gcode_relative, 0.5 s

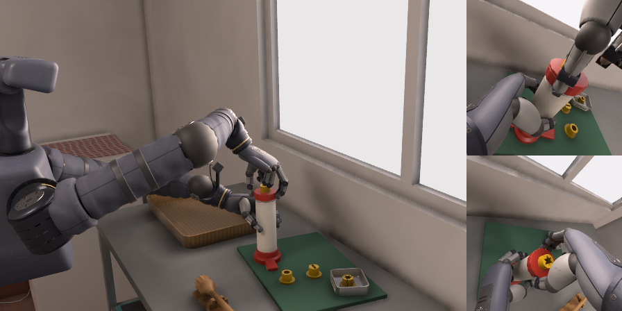R 639 -83 208, 0 1 -100, 76 -65 0, 55, tips 12 10 124, 25 79 125, 7 80 126, -10 43 56, -22 42 51. L 639 -89 115, 13 -86 -50, -99 -15 0, 41, tips 15 -17 124, 25 -71 125, 8 -75 125, -10 -43 56, -22 -42 51. Base. Camera 12 -1266 725, 39 87 -29, 90 -43 -5

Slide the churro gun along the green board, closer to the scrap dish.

T1 G91 G1 X-0.2 Y0.4 Z22.1 A0.0 B0.0 C5.8 S86.7
T1 M100 (thumb) 1.4 -16.7 -1.0
T1 M100 (index) -0.8 19.6 0.2
T1 M100 (middle) 0.2 19.3 -0.7
T1 M100 (ring) 0.1 -3.5 4.3
T1 M100 (little) -0.5 -1.0 3.3
T2 G91 G1 X0.0 Y0.0 Z0.0 A0.0 B0.0 C0.0 S26.8
